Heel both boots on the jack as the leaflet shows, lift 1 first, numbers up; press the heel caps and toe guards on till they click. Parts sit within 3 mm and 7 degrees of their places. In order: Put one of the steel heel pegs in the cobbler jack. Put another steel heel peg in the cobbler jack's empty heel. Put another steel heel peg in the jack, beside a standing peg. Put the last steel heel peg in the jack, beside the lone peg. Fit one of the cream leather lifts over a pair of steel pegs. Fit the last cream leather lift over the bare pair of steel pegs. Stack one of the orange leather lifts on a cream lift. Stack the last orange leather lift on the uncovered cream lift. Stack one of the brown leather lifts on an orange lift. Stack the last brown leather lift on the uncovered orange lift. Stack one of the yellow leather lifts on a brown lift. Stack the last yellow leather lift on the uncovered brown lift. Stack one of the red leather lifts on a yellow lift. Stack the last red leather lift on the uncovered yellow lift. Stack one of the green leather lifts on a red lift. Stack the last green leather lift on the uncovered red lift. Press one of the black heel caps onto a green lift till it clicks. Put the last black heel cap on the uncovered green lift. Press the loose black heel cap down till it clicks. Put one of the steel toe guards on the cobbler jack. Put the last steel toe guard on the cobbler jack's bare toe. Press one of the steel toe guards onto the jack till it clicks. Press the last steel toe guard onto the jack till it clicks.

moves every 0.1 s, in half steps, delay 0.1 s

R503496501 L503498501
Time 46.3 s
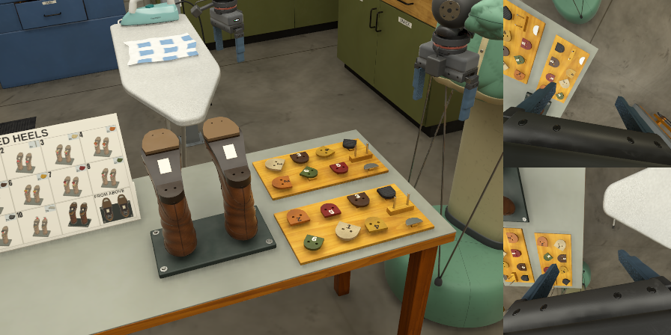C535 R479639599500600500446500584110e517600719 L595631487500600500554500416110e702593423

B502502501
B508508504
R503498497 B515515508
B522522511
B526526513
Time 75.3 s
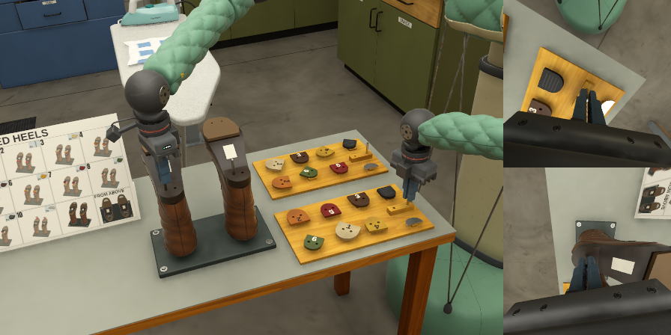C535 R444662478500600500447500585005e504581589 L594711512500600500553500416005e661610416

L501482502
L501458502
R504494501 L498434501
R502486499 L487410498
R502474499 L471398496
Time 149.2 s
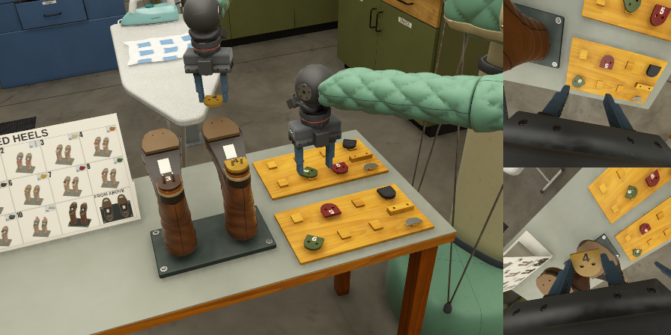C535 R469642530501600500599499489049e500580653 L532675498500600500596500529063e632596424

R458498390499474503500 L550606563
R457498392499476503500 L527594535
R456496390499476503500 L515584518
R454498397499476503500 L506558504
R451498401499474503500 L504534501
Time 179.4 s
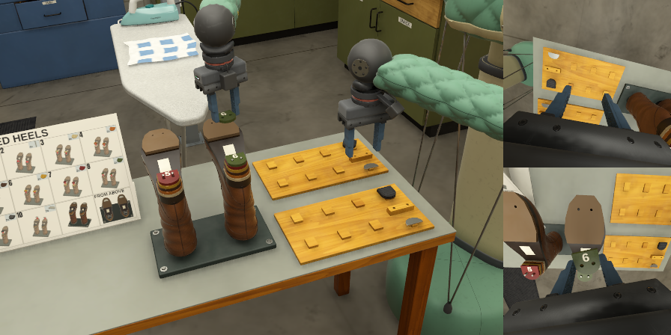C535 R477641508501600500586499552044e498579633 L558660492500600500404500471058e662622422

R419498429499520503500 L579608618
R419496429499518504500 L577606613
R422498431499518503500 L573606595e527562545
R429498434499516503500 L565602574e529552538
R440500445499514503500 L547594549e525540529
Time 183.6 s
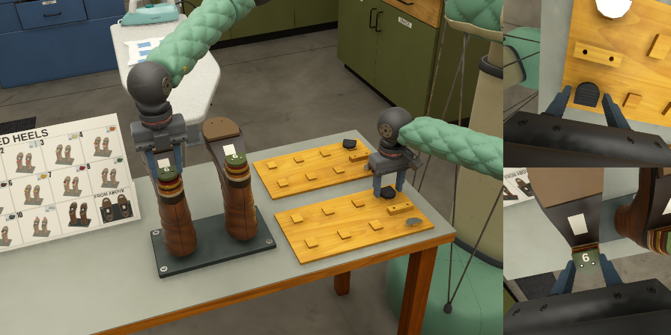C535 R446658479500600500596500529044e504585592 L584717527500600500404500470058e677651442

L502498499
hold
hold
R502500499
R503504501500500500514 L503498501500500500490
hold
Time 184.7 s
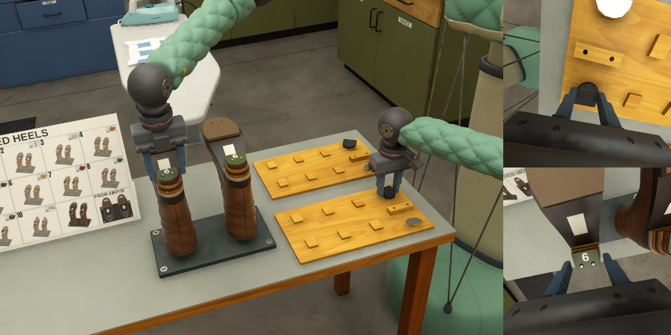C535 R446659479500600500596500529058e504585592 L584717526500600500404500470038e677651442

R503482503 L495460498
R506466506 L483434493
R518456519500502500500 L459410487
R531456538500506500500 L436396481
R544472563500508500500 L418392474e421456488
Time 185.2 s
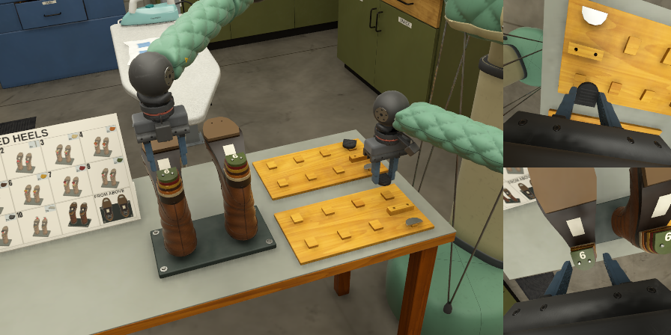C535 R448653482500600500596500528058e503583595 L578703524500600500404500470038e672647440

R551486583500508500500 L404388469
R555496599500510500500 L398388465
R553498606499510498500 L399390467
R550498614501512497500 L400388464
R547496617501510497500 L400386464
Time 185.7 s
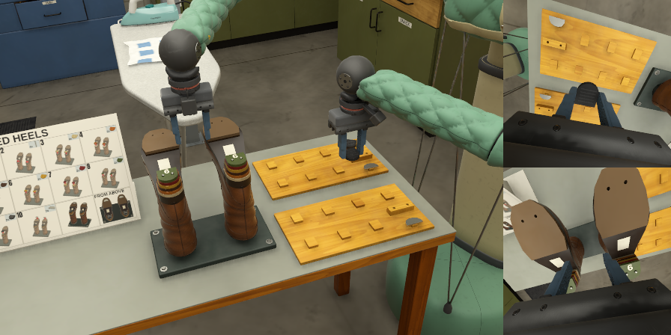C535 R461650505499600500598501520058e499583623 L552674516500600500404500471038e652636437

R543496614501510497500 L404392464
R545498618502510499500 L402392463
R546496615500510500500 L400400464
R551496611500510500500 L400414464498500501500e416428514
R558498607501512497500e521490592 L400440464e419410506
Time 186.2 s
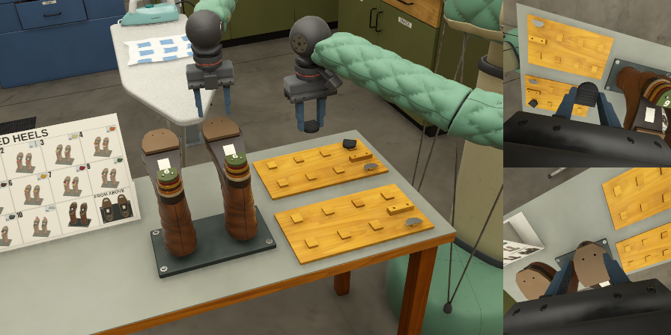C535 R471650535499600500599501511058e501582654 L525648507500600501404500471038e631620439

R562498595501512497500e521488582 L402466465e428420511
R568498588501510497500 L401482461
R575498579500510500500 L404496464
R582496574500510500500 L404498464
R590496567502510499500 L409498467
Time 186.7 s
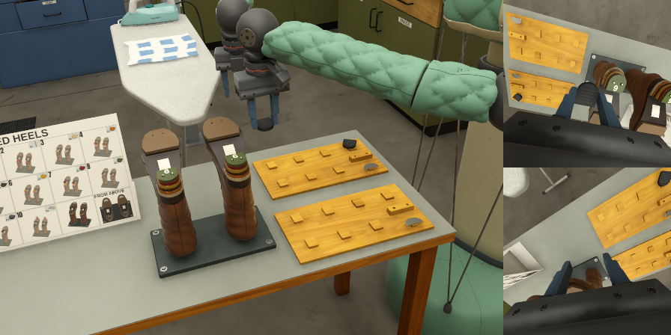C535 R488650558499600500600501501058e508578680 L499642498501600500404501471038e614603442

R596498559501510497500 L429498475
R604498552499510498500 L448500480
R612502545500510500500e520494537 L472500487
R615508537502510499500e513496525 L492500495
R620530531502510499500
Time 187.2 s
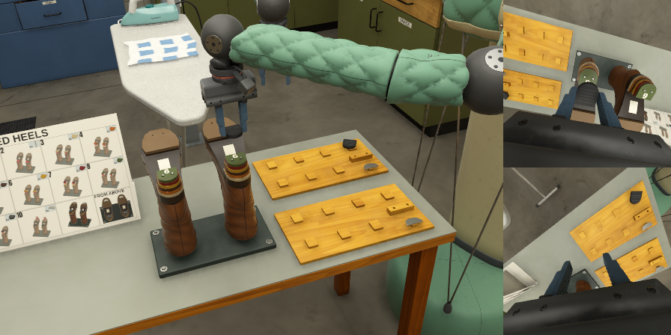C535 R514651572499600500600501492058e516576696 L484641492500600500404500471038e604597450

R623556530501510497500
R622582530499510498500 L502498499
R620598533500512500500
R618606538500512500500
R614606539500510500500
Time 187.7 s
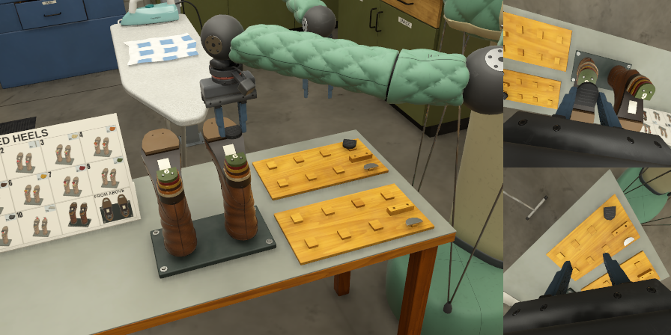C535 R544670581500600500598500482058e520583700 L483642492500600500404500471038e603597451

R603604544500510500500e518550502
R595606546500510500500e520550503
R567596538500508500500e517544500
R546590528500508500500e514540497
R524566515500506500500
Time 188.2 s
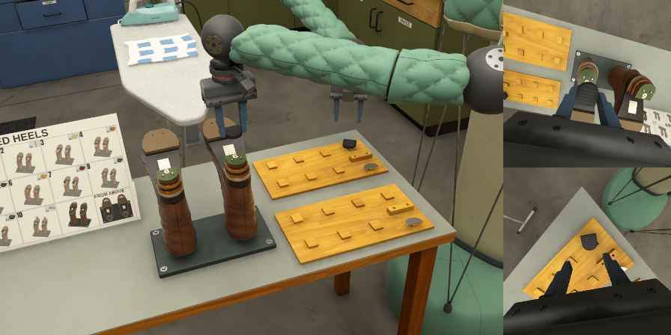C535 R567697591500600500597500474058e525597701 L484642492500600500404500471038e603597451

R510542505500504500500
R504518501
R502504499500502500500
hold
hold
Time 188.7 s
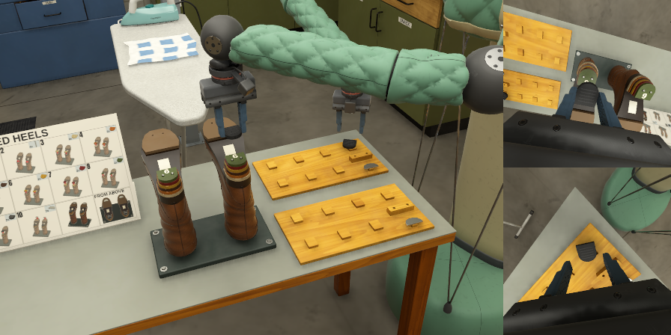C535 R568705592500600500596500471058e527601700 L483642492500600500404500471038e603597451

hold
hold
R502498499
L504496499
hold
R502498499
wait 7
R504500499 L504500499
R504504499 L505506496
R502516499 L506522494500502500500
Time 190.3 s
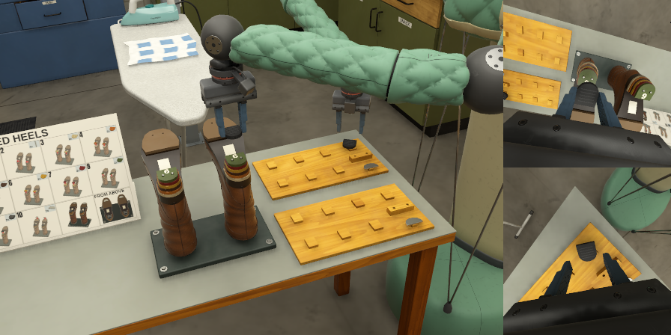C535 R568706592500600500596500471058e527602700 L483642492500600500404500471038e603597451

R503526501500502500500 L505536492
R503536501 L506546494
R502540499 L505546496
R504534499 L504536499
R504526501 L504528499
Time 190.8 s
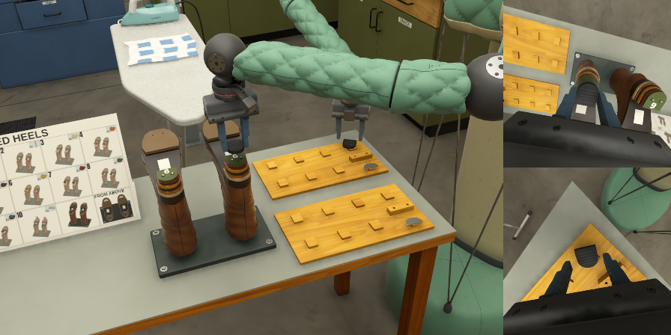C535 R568713592500600500595500470058e527605698 L484652491500600500404500471038e605601451

R503514501 L504516501
L504512501
L502508499
R502498499 L504510501
L504512501
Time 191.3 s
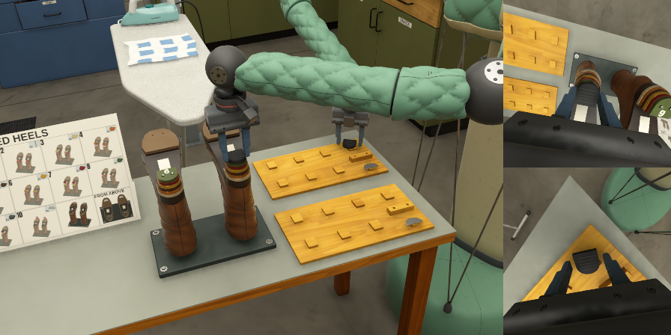C535 R568717592500600500595500470058e528607697 L484657491500600500404500471040e605603452

L504512501
L504512501
R502498499500500500473
hold
hold
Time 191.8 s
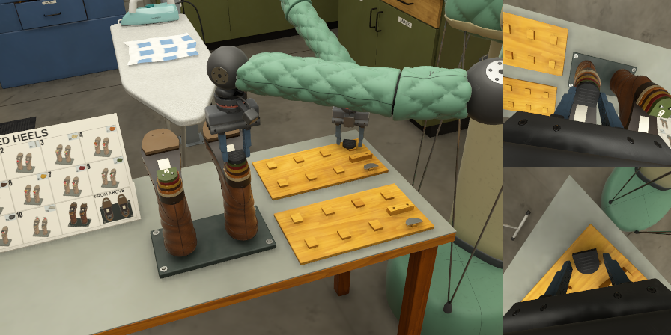C535 R568718592500600500595500470058e528607697 L484657491499600499404499471041e606604452

hold
hold
hold
hold
R502496499500500500490
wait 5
R502492499 L504508501
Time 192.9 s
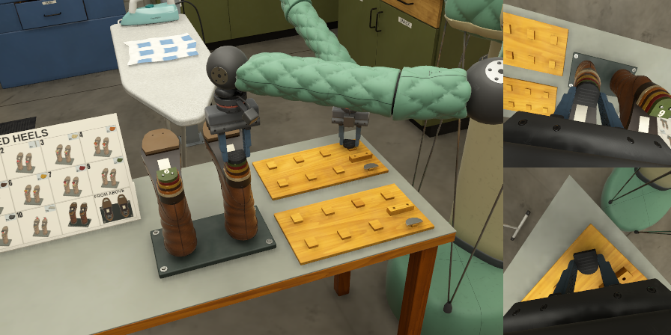C535 R568718592500600500595500470038e528607697 L484657491499600499404499471042e605604452

R502482499 L504504501
R496458495e489478500 L504500501
R488434490501498502500e484468502 L504496501502500499514
R469412473500494500500e478460497
R451398458500492500500e475458490
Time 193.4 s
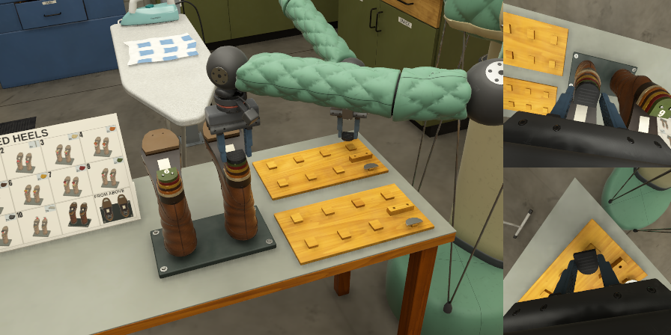C535 R566708591500600500596500471038e526603698 L484657491499600500404499471056e606604452

R431388444500490500500e469454479
R423390441500490500500e467454474 L504492501
R413388436500490500500 L504482501
R409388437500490500500 L508466499500502500500
R410390439500488500500 L523454500500508500500
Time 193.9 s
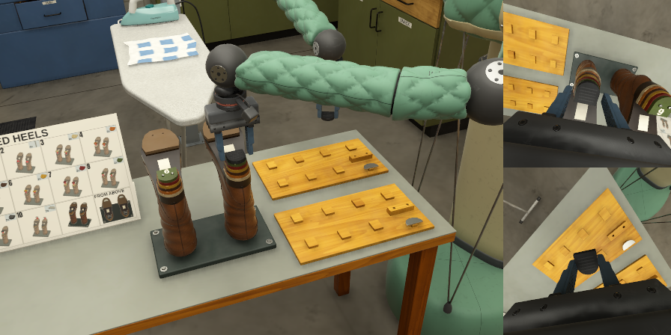C535 R546680576500600500598500480038e519592694 L484655491500600500404500472056e606603452

R411390441501488502500 L545452501500516500480
R409388442501488502500e467462457 L572468504500526500500
R412392440500490500500e468464452 L593486505500534500500
R411400436500490500500e468470446 L606496504500538500500
R413414436500488500500 L612498504499540498500
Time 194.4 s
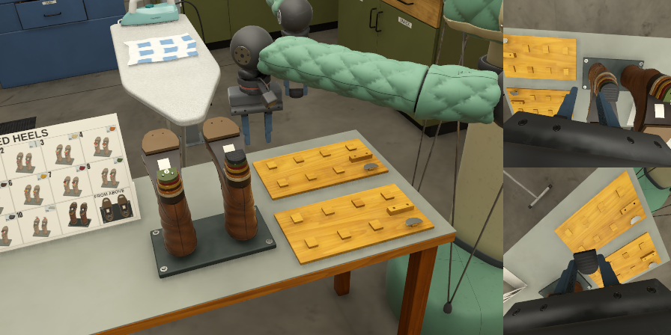C535 R522652560500600500599500490038e512581686 L500647491499600500400499492036e614602441

R415442435501488502500 L613500506501542497500
R417466434501490502500 L611500507501542497500
R420486431501490502500 L611498507502542499500
R424494430500488500500 L611500507502540499500
R426498425498488501500e476508411 L613510506499540498500
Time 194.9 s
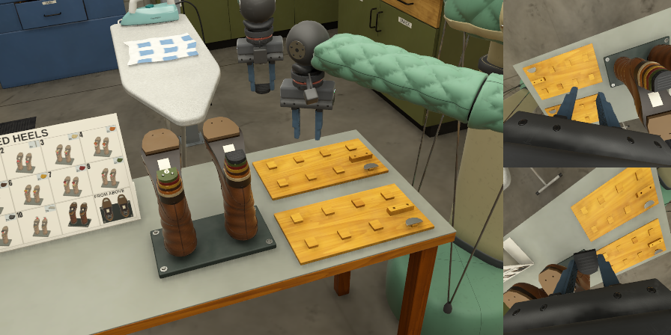C535 R499642543501600501600499500038e505579671 L528647493499600500404499529036e633604427

R426498420499488503500 L613522506499542498500
R430498419499490503500 L613546506501542497500
R432498418501490502500 L612572504502542499500
R434498418499490503500 L610592505502540499500
R437500414499488503500 L610600505500540500500
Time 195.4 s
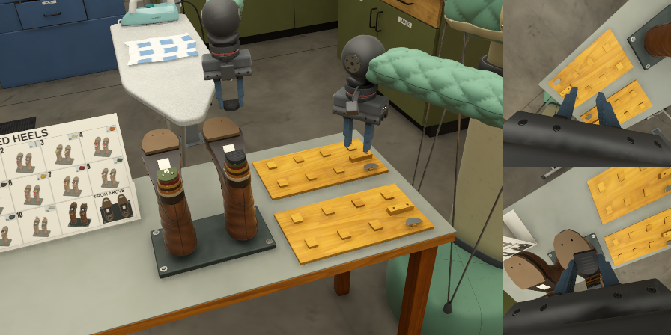C535 R480641522501600501599499510038e500580650 L556660494499600500421499561036e654607417

R437500414499488503500 L613608506499542498500
R436498412501488502500 L611606507500542500500
R435498413499490503500 L606606506500540500500
R435498413499490503500 L601606504500540500500
R434498418499490503500 L575598502500538500500e544516499
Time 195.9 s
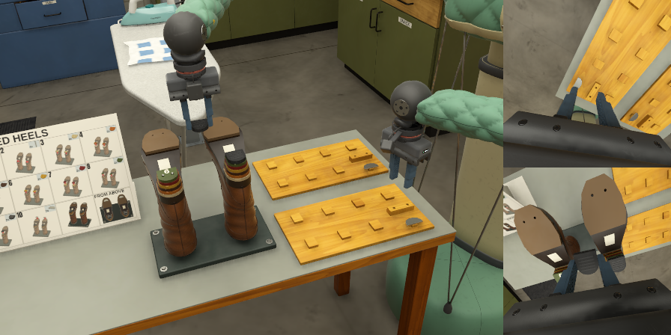C535 R462642500501600500598499520038e498580624 L584688495500600500449500586036e677615414

R433498420499488503500 L553590504500534500500e522514503
R439500433499490503500 L527564503500524500500
R449500446501492502500 L511544502500516500500
R468498469 L501518502500508500500
R484498486499498503500
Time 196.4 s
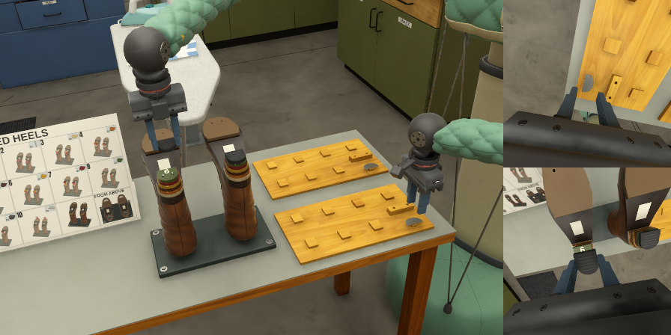C535 R447641481501600500596499528038e501578598 L593706495500600500470500595036e684618414

R496498499499498503500
hold
hold
hold
hold
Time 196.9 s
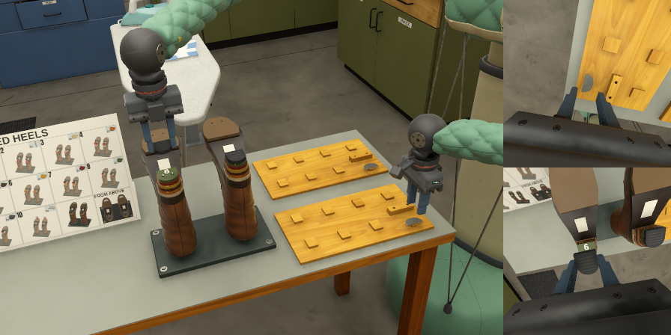C535 R446641480500600500596500529038e501577595 L593706496500600500471500596036e684619414

hold
R501496504 L501498502
L499498504
R501496504
hold
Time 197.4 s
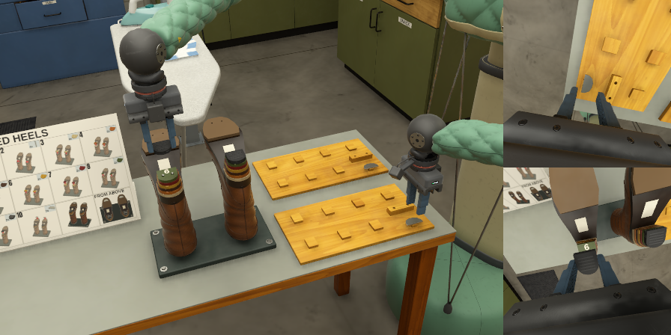C535 R445642480500600500596500529038e501577595 L593706496500600500471500596036e684619415

hold
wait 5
R503500501500502500500 L501500502500502500500
R502508499 L501504502
R505522496500504500500 L500514500500502500500
R506536494500504500500 L500526500500502500500
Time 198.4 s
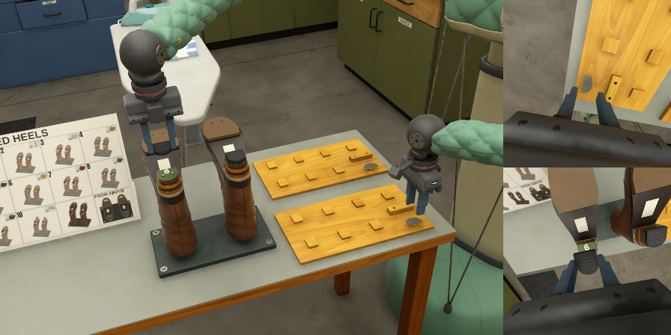C535 R445643480500600500596500528038e502578595 L593707496500600500471500596036e684619415

R506544494500504500500 L501534502
R503544497 L501536502
R502538499498502501500 L501532502
R503528501 L501524502
R503518503 L501514502
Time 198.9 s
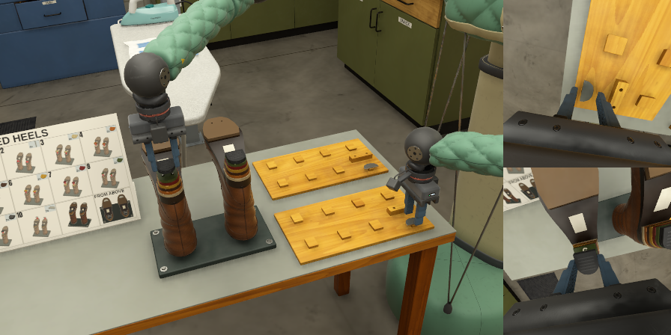C535 R446654478500600500597500526038e504583592 L593716496500600500472500596036e683623417

R501510504
R501510504
R501514504 L501498502
R503516501
R501518502
